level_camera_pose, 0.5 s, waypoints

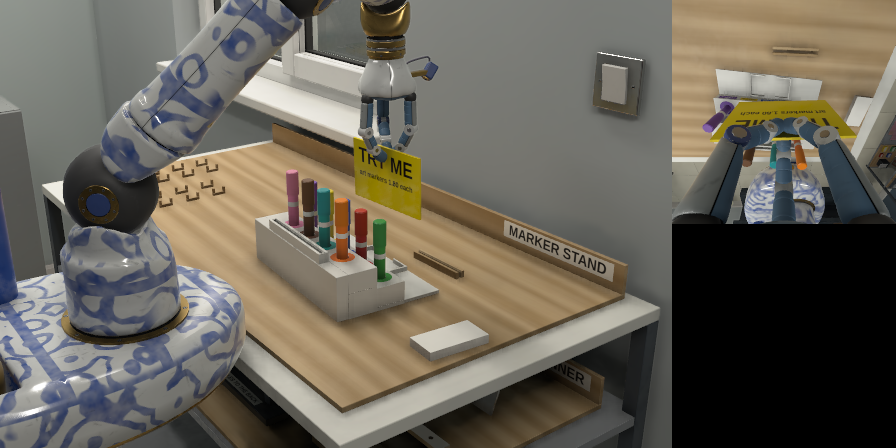R 75 391 1296, 2 100 -3, 11 -3 -99, 0, tips 0 -7 146, 6 3 146, -10 5 146. Base. Camera 612, -1 37 93, 100 2 0
R519598574502600497511497401000t500500500i500500500m500500500 B500500500

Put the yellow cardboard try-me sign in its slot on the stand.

R496583567502600494505494400002t500512493i484491489m518490489
